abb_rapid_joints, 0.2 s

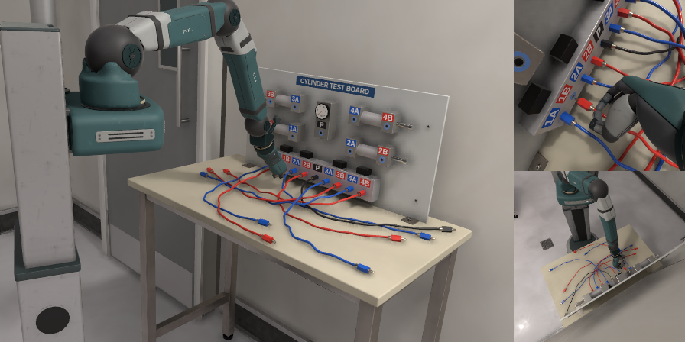R joints -29 70 85 -6 111, 627 340 898, 25 78 -57, 42 -62 -66, 0, tips 18 36 107, 19 51 109, 7 45 61. Torso joints 824. Base. Camera -114 -1030 1396, 42 85 -31, 90 -43 5
MoveAbsJ [-28.7,69.8,84.7,-5.6,111.0], vmax, fine, tool0;
g_MoveTo 0.0;
Set_thumb [17.9,36.4,106.7];
Set_index [19.1,50.6,108.7];
Set_middle [6.7,45.5,60.9];
Set_torso [824.2];
Set_base [0.0,0.0,0.0];

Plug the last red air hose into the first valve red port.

MoveAbsJ [-28.8,69.8,84.8,-5.6,111.1], vmax, fine, tool0;
g_MoveTo 0.3;
Set_thumb [18.8,48.9,99.5];
Set_index [22.3,37.6,99.5];
Set_middle [6.7,45.5,62.1];
Set_base [-0.1,0.0,0.0];
